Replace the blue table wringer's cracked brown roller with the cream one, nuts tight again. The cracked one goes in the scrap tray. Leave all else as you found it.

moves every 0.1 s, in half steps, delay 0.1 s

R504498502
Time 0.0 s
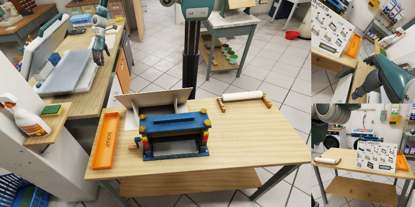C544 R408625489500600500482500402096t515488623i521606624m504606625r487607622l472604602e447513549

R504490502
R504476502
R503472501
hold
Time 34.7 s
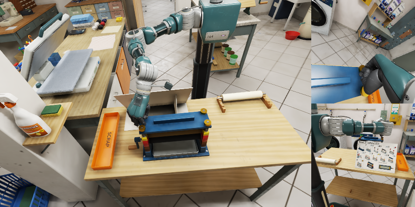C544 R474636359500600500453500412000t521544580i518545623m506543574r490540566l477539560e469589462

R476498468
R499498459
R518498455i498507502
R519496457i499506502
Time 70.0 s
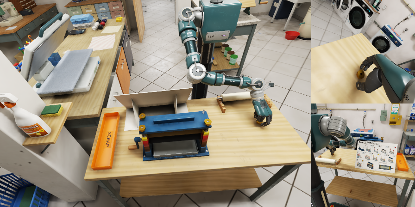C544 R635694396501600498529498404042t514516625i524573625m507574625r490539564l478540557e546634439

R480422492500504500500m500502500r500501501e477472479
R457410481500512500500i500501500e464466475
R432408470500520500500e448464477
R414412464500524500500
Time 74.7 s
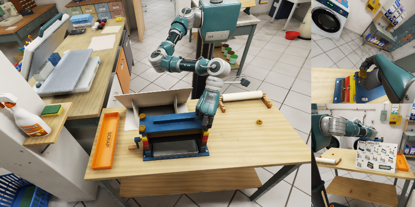C544 R543637356499600498453498412025t515527624i524567625m507568625r490540565l479539559e498607437

R502464502t501504500r500500497l501501498
R505462503
R522466514500498500500i499497499m499497499r500501498l500501498
R544474529500496500500t500506499i499498499m500498500
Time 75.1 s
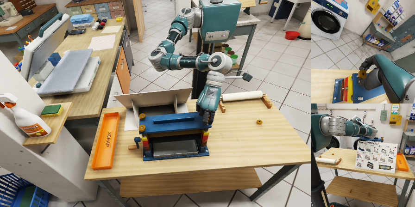C544 R544631356499600498453498412024t515527625i524565626m507567625r490540561l479540556e498604436

R575488549500494500500e518500490
R596502562500492500500t500507498r500501499l500500499e528510488
R606526568500490500500i500496499m500497499r500501498e538522487
R603546567500492500500t501508498i500495499m500496499l500501499e543534490
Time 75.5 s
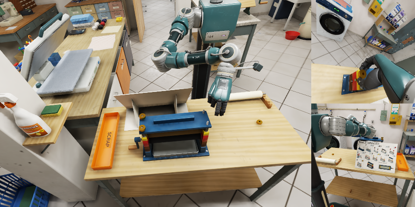C544 R556629364499600497457497410024t515528624i524566625m507567626r490541560l479540554e502604434

R599566564500492500500t501506499l500501499e546542494
R596578562500490500500t501505499m500498499e547548498
R594584561502490500500l500499500
R592584561502490500500m499500500r500500501
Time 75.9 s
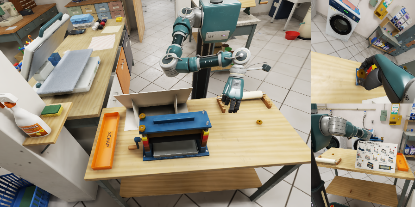C544 R579643378499600497463497407022t515528624i524566625m507565625r490542559l478541553e511612433

R592584561500490500500l501500501
R592586561500490500500
R594586561500490500500t501504499i499496499e564544510
R591586559500490500500t502504499e566542512
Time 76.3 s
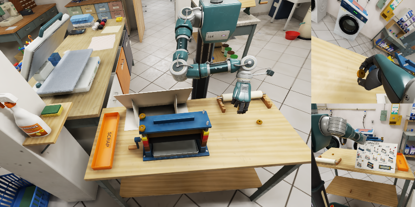C544 R595658389499600498469498405022t515528624i524566625m506565625r490542560l479541554e523623434

R591584559500490498500l500499501e567542516
R589586558500492498500e568544521
R575588551500492500500e563540525
R558592538500494500500e549536528
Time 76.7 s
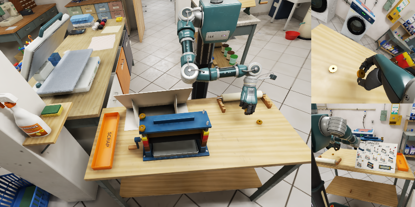C544 R613676400500600498475498403023t515528624i524566625m506565625r490542560l479540555e537631437

R534584523t501505499m500499499e530530526
R515568511t501506499i499495499
R503546503t501507499l500501499
R500528502i499494499m500499500r499500499
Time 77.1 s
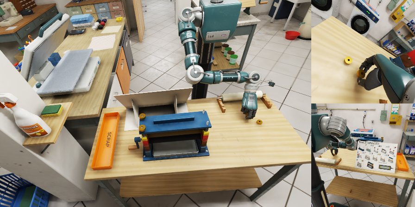C544 R621693406499600498477498403022t515528624i524566626m506564624r490542560l479540555e545638442

R500518502500498500500t501505499i499495499
R500514502
R500508500
hold
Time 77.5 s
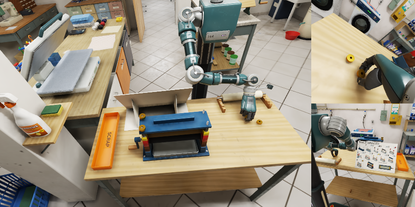C544 R621698406500600498478498402022t515528624i524566626m506564625r490541559l478541554e545640444

R500502502
Rt501506499
Rt501505499
Rt500503499i500498499
Rt500499500i500499500m500499500
Ri500501500m500501500
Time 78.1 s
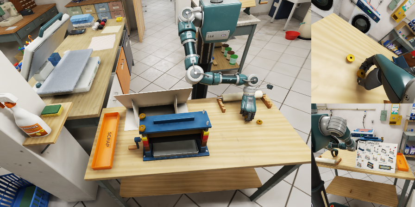C544 R621698406500600498478498402022t515528624i524566626m506564625r490541559l478541554e545640444

Rt500498500i500502500m500502500
Rt500497500i500502500m500503500
Rt500496500i500503500m500503500
Rt500491500i500505499m500506500r500500502l500500502
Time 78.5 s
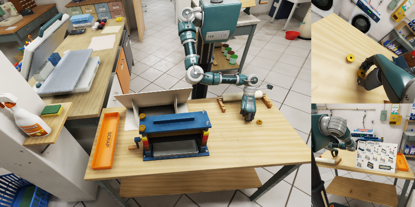C544 R621698406500600498478498402025t515528624i524569626m506566625r490541559l478541554e545640444

Rt500491501i500504500r500501503
Rt500491501m500504501r500500504
Rr500500502l500500502
R500496502t499494500r500500502
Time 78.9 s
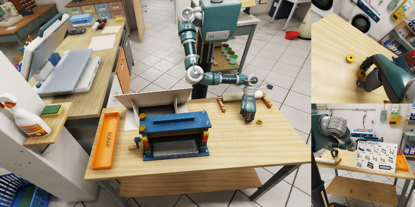C544 R621698406500600498478498402036t515521624i524574626m506572625r490542562l478541556e545640444

R500488502r500500502
R500478502t500499500l501500501
R500472502t500503500
R498458500t500501500i500502500m501503500r500499501e495484485
